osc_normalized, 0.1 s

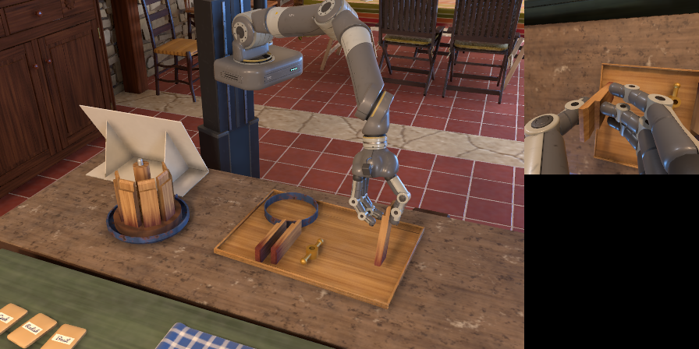R 803 -300 202, 25 -19 -95, -93 -33 -18, 14, tips 0 -45 176, 30 4 174, 0 -8 166, -30 4 174. Base. Camera 1410 -1296 957, -62 61 -49, 71 71 -2

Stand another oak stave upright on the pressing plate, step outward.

[-0.001, -0.002, 0.005, 0.000, 0.000, 0.000, 1.00, 0.000, 0.000, 0.000, 0.000, 0.000, 0.000, 0.000, 0.000, 0.000, 0.000, 0.000, 0.000, 0.000, 0.000, 0.000]
